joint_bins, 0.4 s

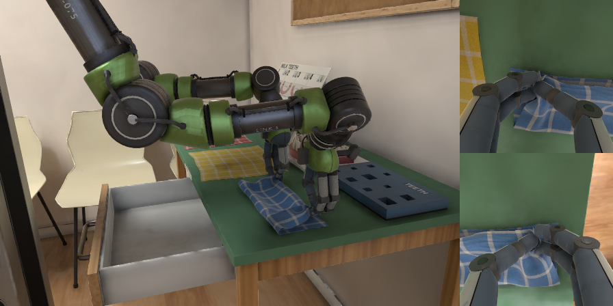R joints 14 18 78 40 -103 83, 563 -265 810, 0 1 -100, 1 -100 -1, 0, tips 0 -7 142, 12 6 144, -12 5 145. L joints -23 23 71 37 -77 110, 565 -55 810, 1 0 -100, 1 -100 0, 0, tips 0 5 142, 12 -6 144, -12 -7 144. Torso joints 642. Base. Camera 208 -864 1147, 26 92 -30, 96 -28 -4

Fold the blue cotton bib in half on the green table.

128 128 128 128 128 128 47 128 106 136 128 148 134 128 149 134 128 128 128 128 128 128 46 128 150 136 128 109 133 128 111 133 128 128 128 128
